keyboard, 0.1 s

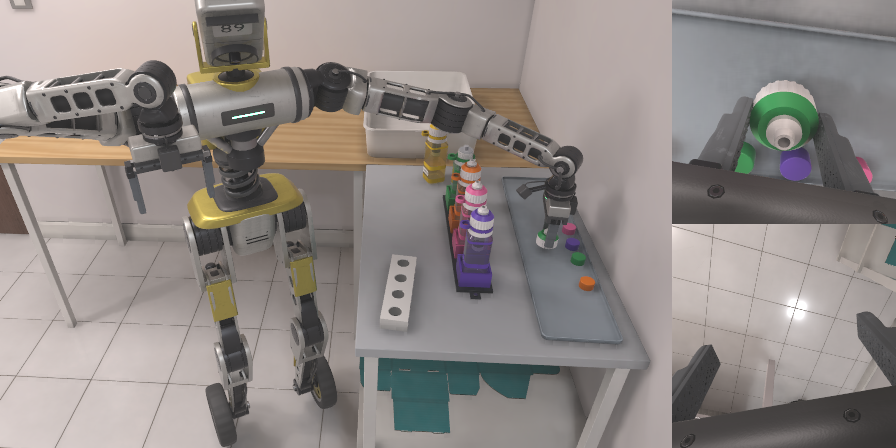R -291 538 842, 0 100 0, 92 0 40, 110. L 513 851 1131, 1 100 0, 21 0 98, 49. Base. Camera 903, -1 58 81, 100 2 0

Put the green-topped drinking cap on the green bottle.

L> a5 r13 w7 q8 x10
